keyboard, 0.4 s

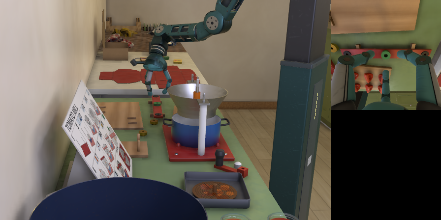R -33 509 1921, 0 100 0, 45 0 89, 62, tips 0 -39 153, 34 19 153, -34 20 152. Base. Camera 1356, 1 30 96, 100 -2 0

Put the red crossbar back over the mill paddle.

> f42 x1
